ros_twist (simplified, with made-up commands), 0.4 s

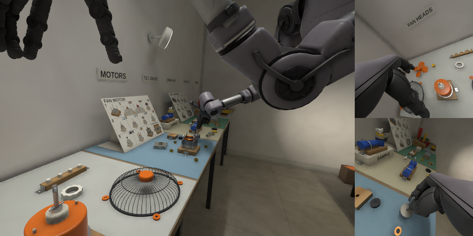R 280 -638 97, 23 -11 -97, -41 -91 0, 0, tips 14 41 123, 21 56 126, 5 47 122, -12 41 57, -27 38 53. L 602 158 394, 0 0 -100, -100 0 0, 96, tips 15 12 123, 26 -105 124, 5 -106 125, -16 -106 122, -40 -102 103. Base. Camera 468 399 360, -5 -98 -20, -100 4 5

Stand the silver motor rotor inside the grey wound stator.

right_twist: {linear: {x: 0.033, y: 0.087, z: 0.095}, angular: {x: 0.01, y: 0.01, z: 0.18}}
right_gripper: {position: 0.000}
right_thumb: {thumb_x: 0.002, thumb_y: 0.002, thumb_z: 0.000}
right_index: {index_x: 0.000, index_y: 0.000, index_z: 0.000}
right_middle: {middle_x: 0.000, middle_y: -0.003, middle_z: 0.000}
right_ring: {ring_x: 0.000, ring_y: 0.000, ring_z: 0.000}
right_little: {little_x: 0.000, little_y: 0.002, little_z: -0.004}
left_twist: {linear: {x: 0.000, y: 0.000, z: 0.000}, angular: {x: 0.00, y: 0.00, z: 0.00}}
left_gripper: {position: 0.096}
left_thumb: {thumb_x: 0.000, thumb_y: 0.000, thumb_z: 0.000}
left_index: {index_x: 0.000, index_y: 0.000, index_z: 0.000}
left_middle: {middle_x: 0.000, middle_y: 0.000, middle_z: 0.000}
left_ring: {ring_x: 0.000, ring_y: 0.000, ring_z: 0.000}
left_little: {little_x: 0.000, little_y: 0.000, little_z: 0.000}
cmd_vel: {linear: {x: 0.000, y: 0.000}, angular: {z: 0.000}}
